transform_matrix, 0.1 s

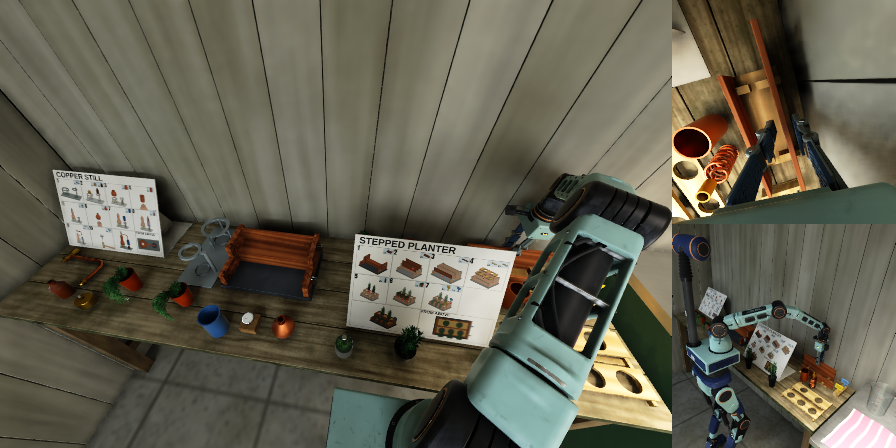R 616 -371 106, 11 0 -99, 99 0 11, 29. Base. Camera 0 147 759, 70 11 -71, 15 -99 0
matrix: 0.000 0.994 0.112 0.616 1.000 0.000 -0.003 -0.371 -0.003 0.112 -0.994 0.106; gripper: 0.029
base: 0.000 0.000 0.000

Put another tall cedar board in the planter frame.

gripper: 0.001
